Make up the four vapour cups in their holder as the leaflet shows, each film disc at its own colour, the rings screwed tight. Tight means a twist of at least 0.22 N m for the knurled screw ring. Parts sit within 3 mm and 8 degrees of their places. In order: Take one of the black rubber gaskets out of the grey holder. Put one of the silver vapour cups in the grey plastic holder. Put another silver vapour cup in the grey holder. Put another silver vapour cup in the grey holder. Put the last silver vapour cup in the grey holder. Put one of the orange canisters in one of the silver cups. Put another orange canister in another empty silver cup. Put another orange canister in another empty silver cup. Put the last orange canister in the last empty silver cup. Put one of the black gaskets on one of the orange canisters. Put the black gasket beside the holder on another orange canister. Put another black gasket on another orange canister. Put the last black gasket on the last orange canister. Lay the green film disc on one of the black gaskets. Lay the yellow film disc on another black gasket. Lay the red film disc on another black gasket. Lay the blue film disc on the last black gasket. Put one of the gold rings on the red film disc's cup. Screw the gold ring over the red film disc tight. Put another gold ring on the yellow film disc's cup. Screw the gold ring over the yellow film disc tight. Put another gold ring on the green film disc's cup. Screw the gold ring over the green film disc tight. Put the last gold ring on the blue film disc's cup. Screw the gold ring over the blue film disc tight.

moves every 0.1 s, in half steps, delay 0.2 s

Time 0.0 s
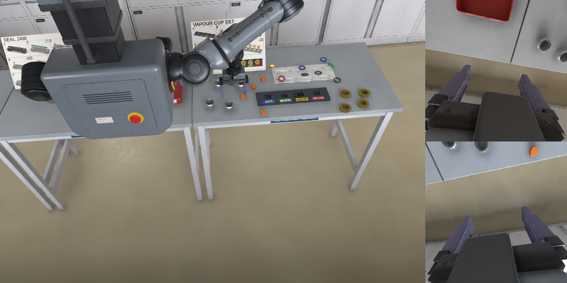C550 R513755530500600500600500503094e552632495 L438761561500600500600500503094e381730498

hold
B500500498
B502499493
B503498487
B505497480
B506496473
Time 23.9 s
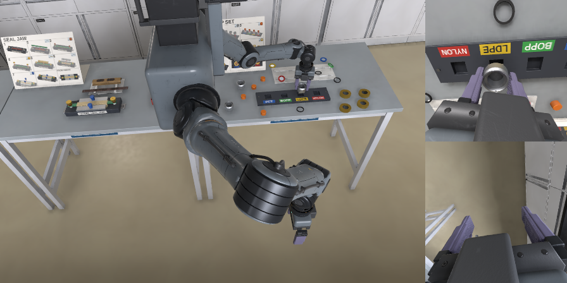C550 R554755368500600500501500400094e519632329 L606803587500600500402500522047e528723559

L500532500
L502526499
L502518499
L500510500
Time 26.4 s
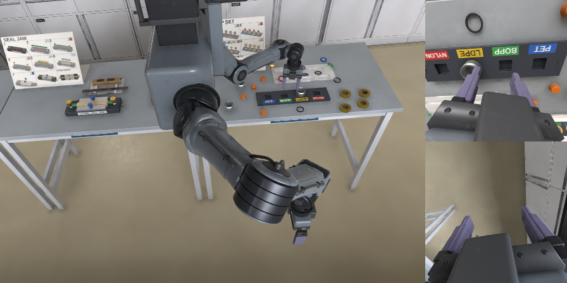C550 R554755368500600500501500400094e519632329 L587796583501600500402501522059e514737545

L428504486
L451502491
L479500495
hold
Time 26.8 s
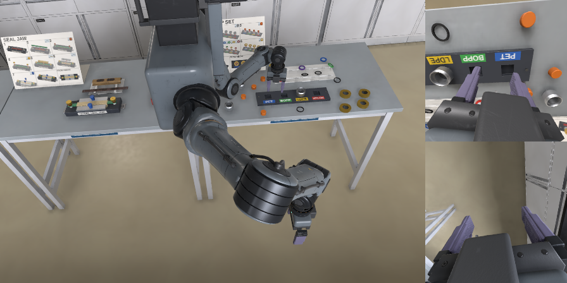C550 R554755367500600500501500400094e519632329 L568797579500600500402500522059e504743529

hold
hold
hold
B496504498
B489512495
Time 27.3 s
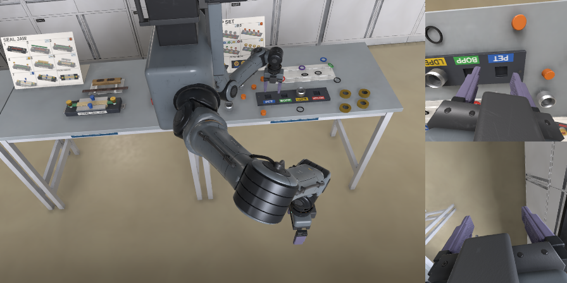C550 R554755368500600500501500400094e519632329 L565797578500600500402500522059e503743526

B480520492
B473528489
B467535486
B463540484
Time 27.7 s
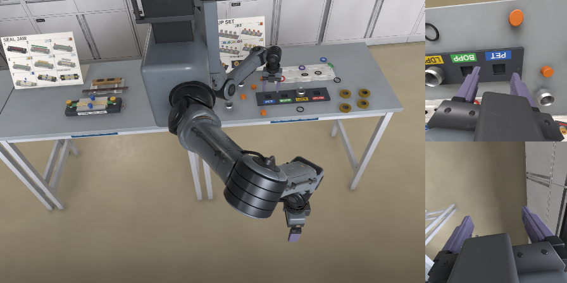C550 R549755371500600500500500400094e513632333 L562797581500600500403500523059e500743531

B459544483
B456547481
B456548481
B456547481
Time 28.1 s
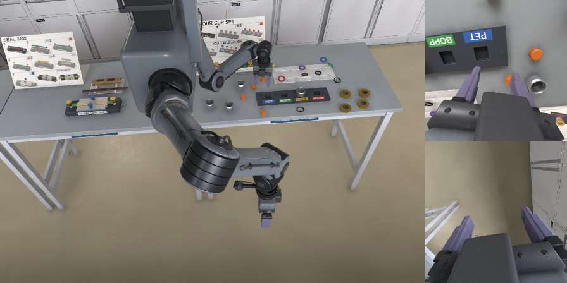C550 R528755385500600500495500400094e491632349 L552797594500600500404500528059e487743546

B458544482
B462541483
B467536485
L503498500 B472530488
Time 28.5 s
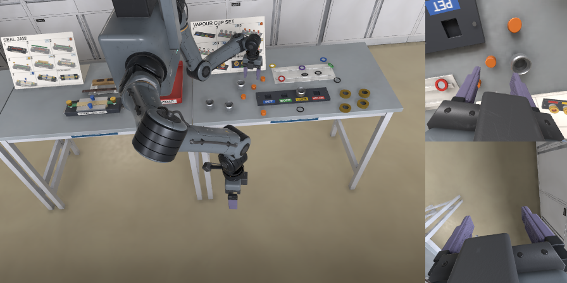C550 R504755402500600500489500401094e464632368 L539797610500600500406500533059e472743566

B478523491
B486514494
B494504497
hold
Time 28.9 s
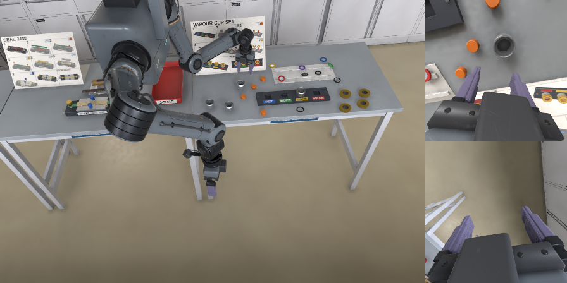C550 R488755415500600500486500401094e448632382 L532797622500600500407500537059e464743579

hold
hold
hold
hold
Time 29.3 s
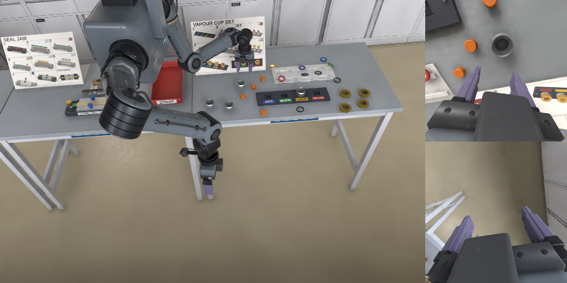C550 R487755415500600500485500401094e446632383 L532797621500600500407500537059e463743580

hold
hold
R500504500 L500502500
R500514500e500514500 L500514500e500514500
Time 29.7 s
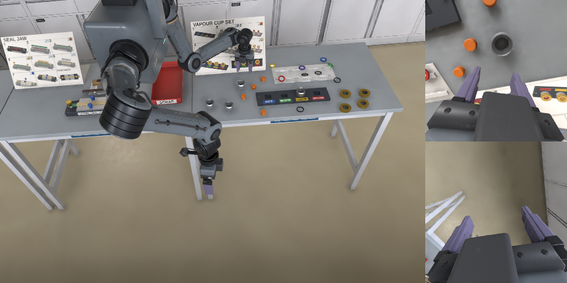C550 R487755415500600500485500401094e446632383 L531797622500600500407500537059e463743580

R500526500e499528501 L500528500e501528499
R500532500e497532500 L499532501e503534497
R500524500e497524500 L500524500e500526497
hold
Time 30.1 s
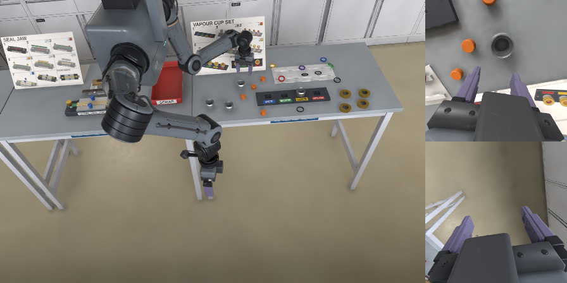C550 R487759416500600500485500401094e446635384 L531801622500600500407500537059e462746581

hold
hold
hold
hold
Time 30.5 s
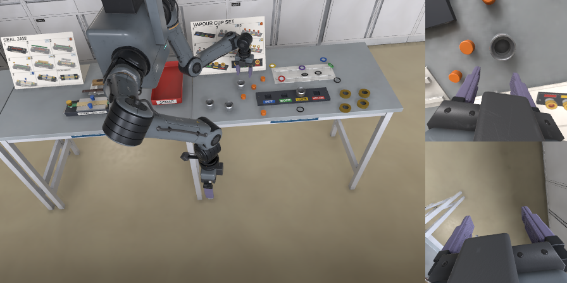C550 R487761416500600500485500401094e446638384 L532803622500600500407500537059e463750580

L490502482
L481506462
L474524449e448510487
L477540452
L483538469
